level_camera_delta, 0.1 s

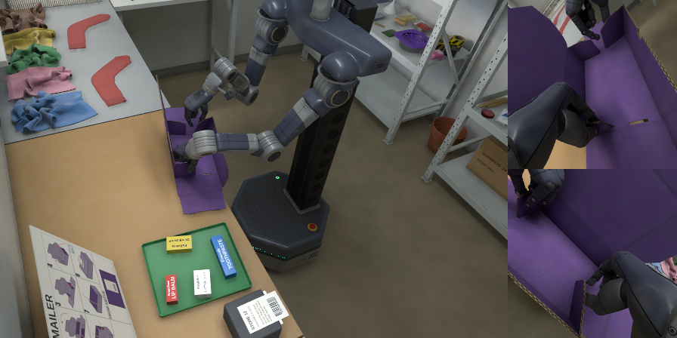R -124 1023 1211, -3 100 -1, -89 -3 -46, 5, tips 20 34 124, 15 63 125, 6 43 74, -10 40 66, -22 39 59. L -125 1044 997, -6 100 -3, 53 0 -85, 0, tips 8 -32 124, 19 -41 122, 6 -45 63, -10 -43 56, -22 -42 51. Base. Camera 1087, 7 72 69, 100 -10 0

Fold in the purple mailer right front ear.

R500500502500500500502t497498500i500500500m500500500r499500499l500500500 L501517502502501497500t510465486i505524484m500500500r500500500l501501501 B500500500
